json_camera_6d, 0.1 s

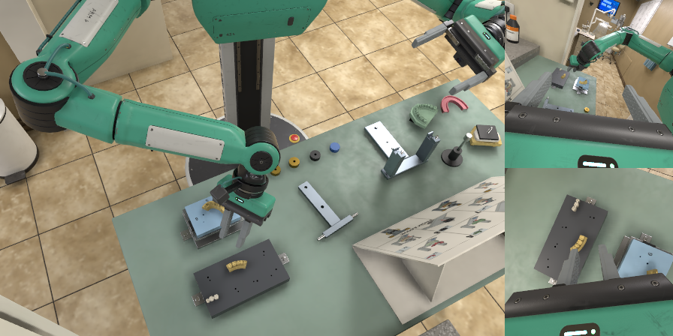R -41 142 851, -26 84 48, -86 -43 28, 30. L 359 -200 797, -87 44 -20, -48 -83 28, 110. Base. Camera 899, 0 -53 -85
{"right": {"position": [-0.041, 0.142, 0.851], "rotation": [-0.439, 0.343, -0.830, -0.860, -0.427, 0.279], "gripper": 0.030}, "left": {"position": [0.359, -0.200, 0.797], "rotation": [0.039, -0.342, -0.939, -0.485, -0.828, 0.281], "gripper": 0.110}, "base": [0.000, 0.000, 0.000]}

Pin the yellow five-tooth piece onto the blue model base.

{"right": {"position": [-0.039, 0.154, 0.849], "rotation": [-0.551, 0.275, -0.788, -0.767, -0.539, 0.348], "gripper": 0.030}, "left": {"position": [0.359, -0.201, 0.796], "rotation": [0.038, -0.342, -0.939, -0.485, -0.828, 0.282], "gripper": 0.110}, "base": [0.000, 0.000, 0.000]}
